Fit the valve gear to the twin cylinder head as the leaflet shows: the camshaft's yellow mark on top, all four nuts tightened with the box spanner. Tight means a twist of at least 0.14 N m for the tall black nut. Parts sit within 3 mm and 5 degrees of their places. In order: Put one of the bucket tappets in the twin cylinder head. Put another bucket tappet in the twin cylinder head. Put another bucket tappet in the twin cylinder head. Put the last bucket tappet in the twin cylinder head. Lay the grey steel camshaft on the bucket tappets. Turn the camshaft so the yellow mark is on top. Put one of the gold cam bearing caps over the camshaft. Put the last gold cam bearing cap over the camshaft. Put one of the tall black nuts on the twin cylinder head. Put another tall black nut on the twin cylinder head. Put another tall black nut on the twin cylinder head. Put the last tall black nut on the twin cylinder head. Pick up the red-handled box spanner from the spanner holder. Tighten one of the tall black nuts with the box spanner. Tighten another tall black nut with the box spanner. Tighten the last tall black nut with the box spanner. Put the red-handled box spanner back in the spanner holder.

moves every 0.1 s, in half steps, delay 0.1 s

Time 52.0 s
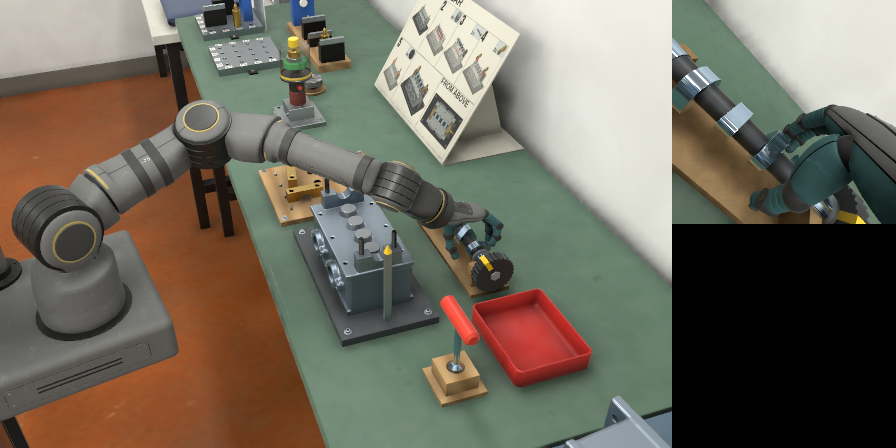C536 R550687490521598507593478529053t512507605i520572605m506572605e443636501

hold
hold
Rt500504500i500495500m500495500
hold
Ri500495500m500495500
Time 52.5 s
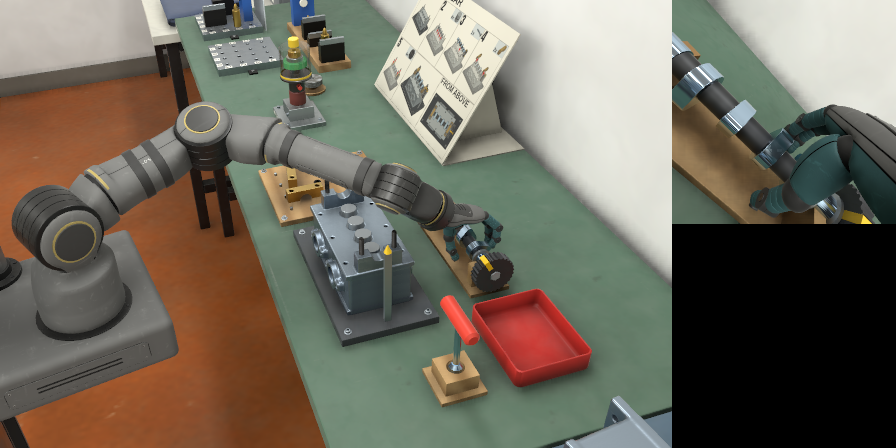C536 R550688490521598507593478529049t512508605i520570605m506570605e443636501

Rt500504500i500495500m500495500
Rt500504500i500495500m500495500
Rt500504500i500495500m500495500
Rt500504500i500495500m500495500
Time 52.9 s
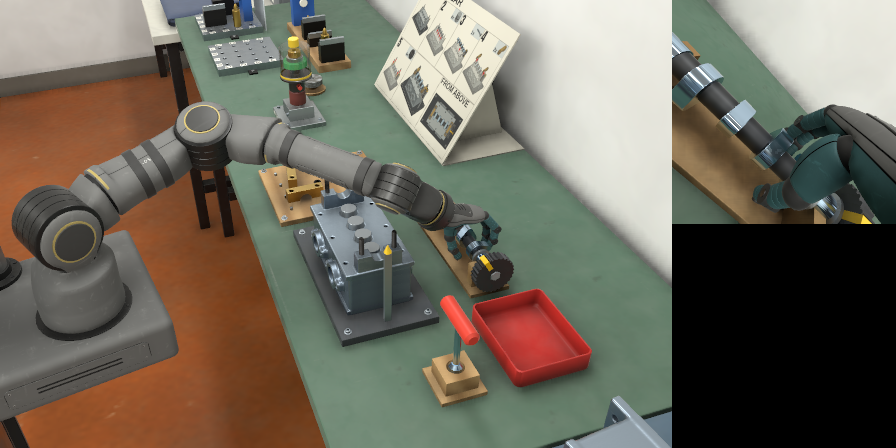C536 R550688490521598507593478529040t513512605i520564605m505564605e443636501

Rt500504500i500495500m500495500
Rt500505500i500495500m500495500
Rt500505500i500495500m500495500
Rt500505500i500495500m500495500
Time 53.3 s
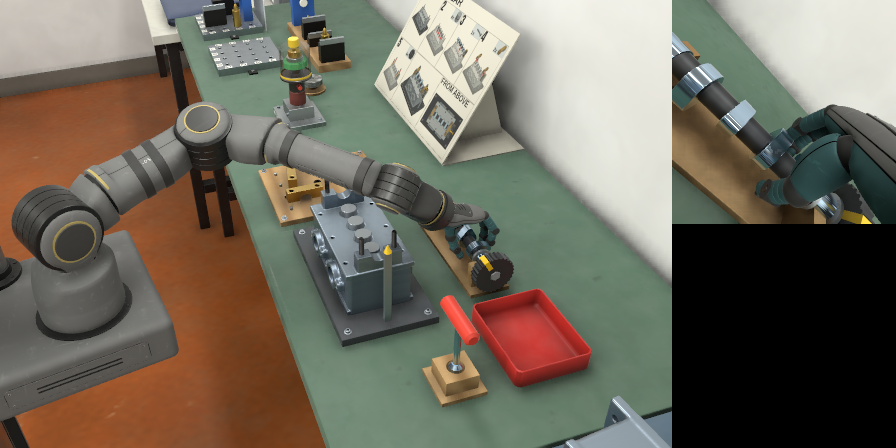C536 R550688490521598507593478529028t513517605i520558605m505558605e443636501

Rt500505500i500495500m500495500
Rt500506500i500495500m500495500
Rt500506500i500495500m500495500
Rt500506500i500495500m500495500
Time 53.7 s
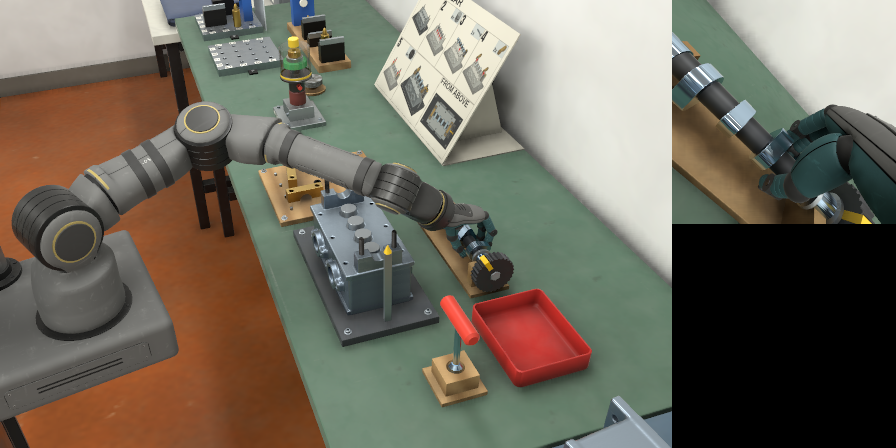C536 R550688490521598507593478529017t513523605i520552606m505552606e443636501

Rt500506500i500500499m500494500
R499500498t500502500i500501500m500494500
Rt500501499m500493499
Rt500508497i500496499m500497498
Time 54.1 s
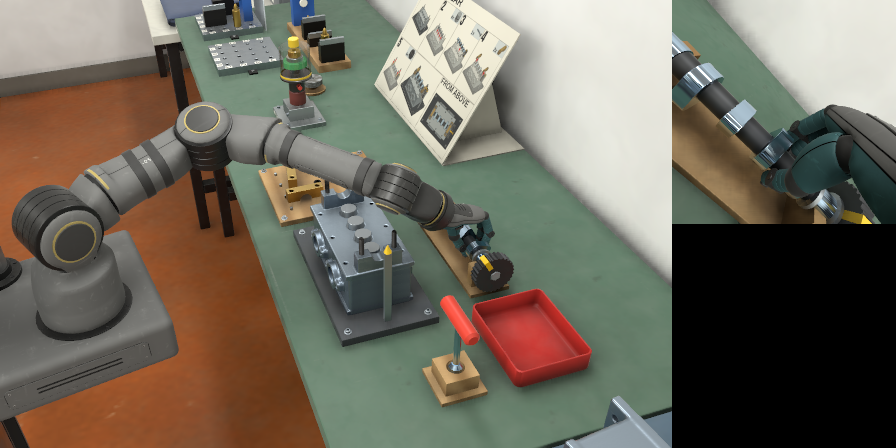C536 R550688490521598507593478529010t513527605i520552605m506547606e444636501

Rt502520493i499489497m499493496
Rt503526490i498486495m499491494
Ri498489496
Rt502525489i498491496m498490494
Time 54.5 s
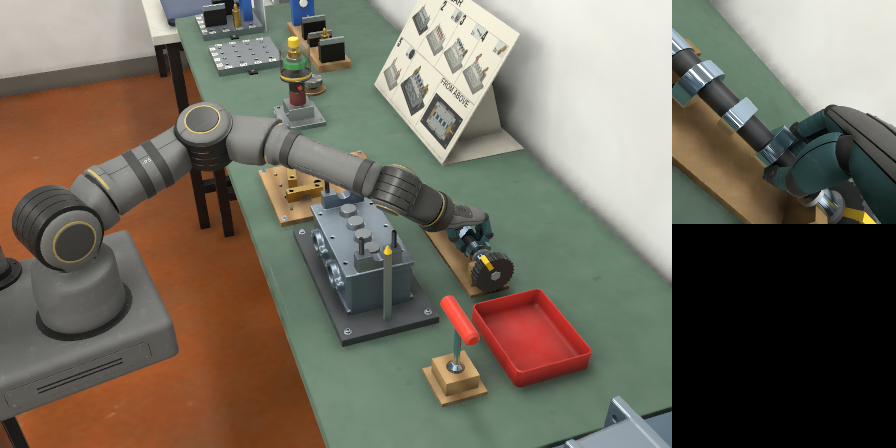C536 R550689490521598506593478529001t514532604i519547604m506544604e444637501

Rt503527486i498490495m498489493
Rt503529484i498488494m498488492
Ri499489495m500488493
hold
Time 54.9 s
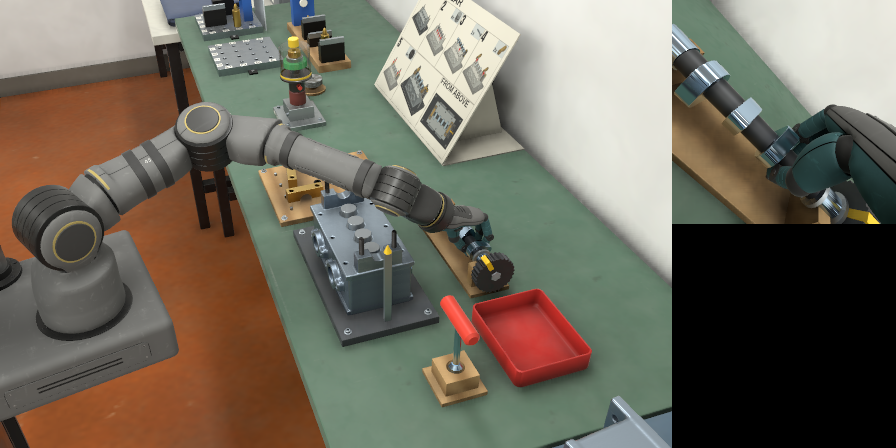C536 R550689490521598507593478529000t512534603i518546603m504543603e444637501

hold
hold
R503480501
R503470501
R503460501
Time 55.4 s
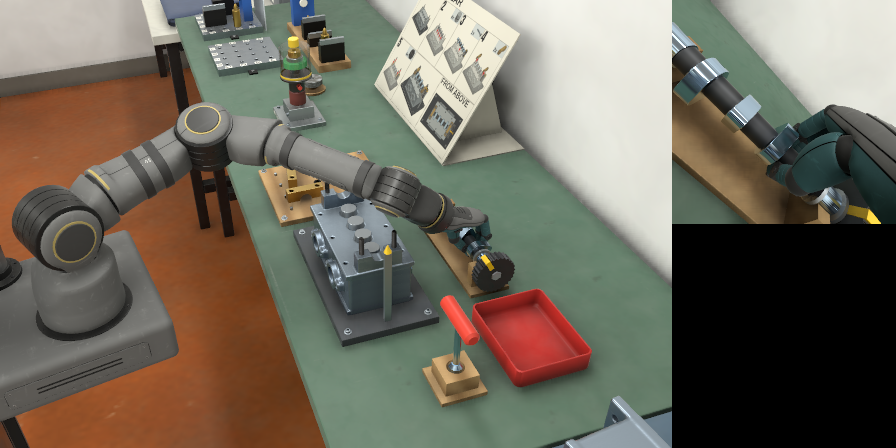C536 R550689490520598506593479529000t513535603i518546603m506542603e444637501

R501452502
R496450500t503525486
R490440496
R480434493499500503500
